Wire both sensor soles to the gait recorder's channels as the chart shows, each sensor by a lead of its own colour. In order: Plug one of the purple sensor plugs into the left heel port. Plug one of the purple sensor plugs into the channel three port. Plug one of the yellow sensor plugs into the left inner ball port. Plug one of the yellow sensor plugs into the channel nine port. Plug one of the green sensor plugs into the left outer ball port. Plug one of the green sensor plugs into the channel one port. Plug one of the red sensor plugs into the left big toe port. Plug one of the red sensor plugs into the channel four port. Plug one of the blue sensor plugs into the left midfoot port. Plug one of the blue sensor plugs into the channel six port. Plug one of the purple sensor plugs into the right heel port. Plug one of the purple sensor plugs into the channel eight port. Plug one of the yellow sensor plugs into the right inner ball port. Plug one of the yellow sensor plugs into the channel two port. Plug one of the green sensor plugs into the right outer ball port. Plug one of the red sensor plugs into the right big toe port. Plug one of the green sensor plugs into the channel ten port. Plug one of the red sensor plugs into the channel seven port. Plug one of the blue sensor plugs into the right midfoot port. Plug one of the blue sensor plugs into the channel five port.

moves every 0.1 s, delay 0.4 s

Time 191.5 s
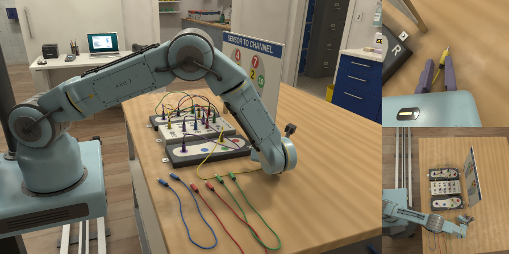C524 R570616449531553579593500464023e502527410

hold
hold
hold
hold
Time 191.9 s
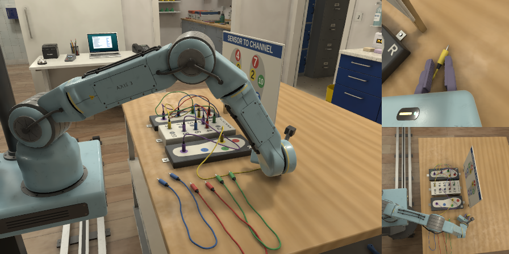C524 R570617449531552579593500463023e502528410

hold
hold
R500503500499500500510
R500503500499500500509
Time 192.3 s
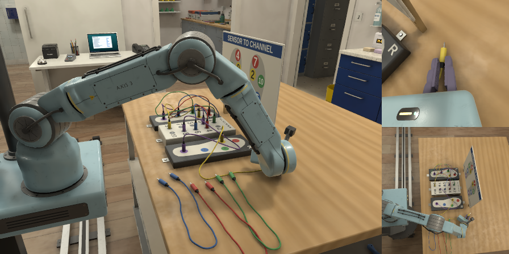C524 R570617449531552579593500464011e502528410

R500503500
hold
R499502502500501501500
R503501504500506501500
R506499507499511500500
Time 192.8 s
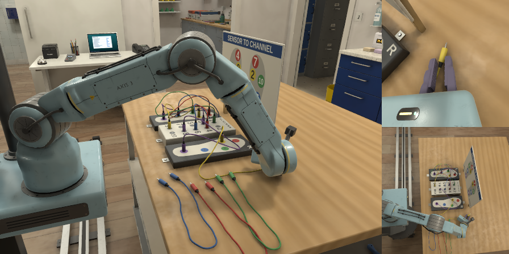C524 R571617449532553579593499463019e502528410

R506499506499514500500
R502499501500513500500
R500501499500508500500
R500504500
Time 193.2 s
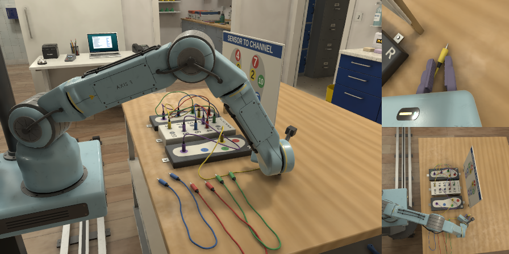C524 R572617450536553577590500457021e502528410

hold
hold
R500503500500500500490
R500503500500500500490
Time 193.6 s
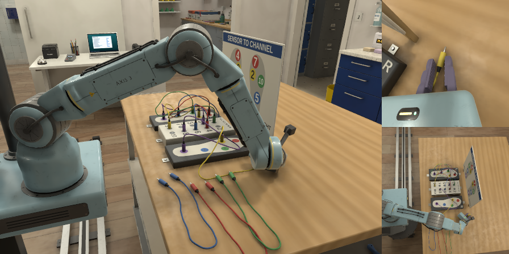C524 R573617451547553571583500444021e501524413

R500503500499500500490
R501503500499500501494
R501503500500500501494
R501503500500500500494
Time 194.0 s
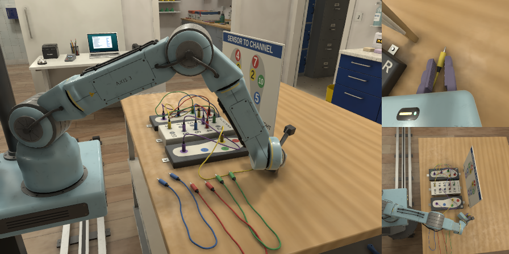C524 R572617451548552571583500444017e501524413

hold
hold
R497497490
R493490480
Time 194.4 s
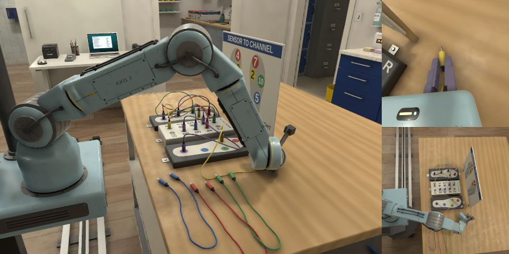C524 R572617451547552571583500444011e501525413

R487478477497498502500
R482471483495496503500
R479467491491494505500
R478465496487492508500
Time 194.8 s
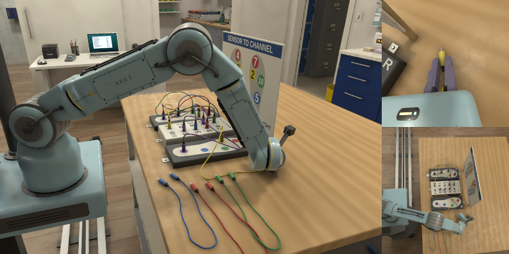C524 R572616448548553570583500444011e500524412

R477464501485491509500
R477464502485490508500
R477464503484490507500
R478465506484490507500
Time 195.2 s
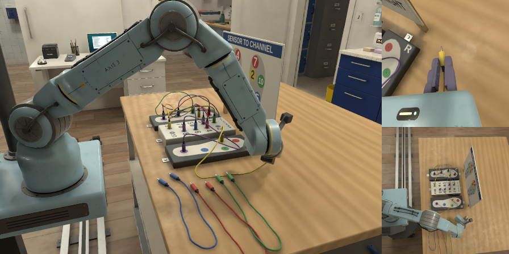C524 R564603442540562568586499450011e493511410

R477468512484491507500
R477473518483491506500
R479481527483491505500
R482488533483491505500
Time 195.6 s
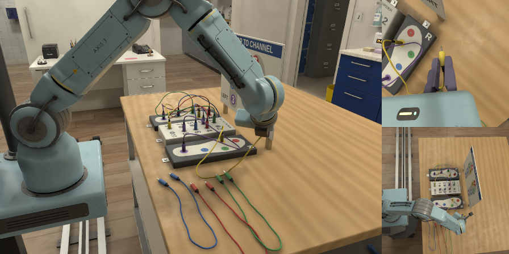C524 R554588443523580556593499462011e481497420

R484494537483490504500
R485499539483490503500
R486501539483491503500
R487501538483491502500
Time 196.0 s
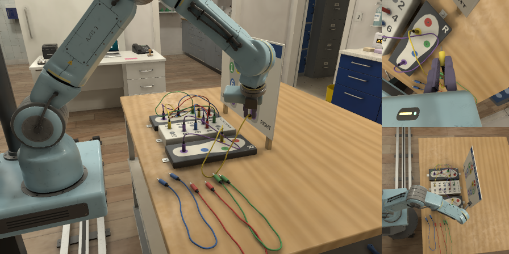C524 R544578452510592537597500475011e471489433

R488500538483491501500
R487500539483491501500
R487501539483491500500
R488501538483490500500
